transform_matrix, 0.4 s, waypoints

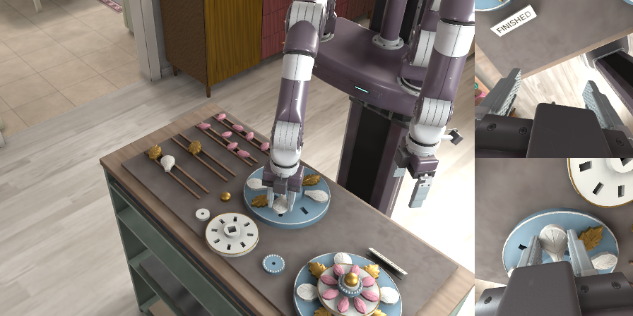R 483 101 943, -1 -1 -100, 53 -85 1, 40. L 294 328 1040, 0 0 -100, -58 -81 0, 94. Base. Camera 1132 648 1834, -51 -56 -66, -74 67 0
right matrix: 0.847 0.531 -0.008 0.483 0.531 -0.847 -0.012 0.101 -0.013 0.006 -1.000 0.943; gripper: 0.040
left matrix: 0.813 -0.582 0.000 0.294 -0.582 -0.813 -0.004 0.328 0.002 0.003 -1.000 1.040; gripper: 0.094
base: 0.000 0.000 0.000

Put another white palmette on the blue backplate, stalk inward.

right matrix: 0.843 0.538 -0.005 0.483 0.538 -0.843 -0.009 0.104 -0.009 0.005 -1.000 0.938; gripper: 0.035
left matrix: 0.813 -0.582 0.000 0.294 -0.582 -0.813 -0.003 0.327 0.002 0.002 -1.000 1.040
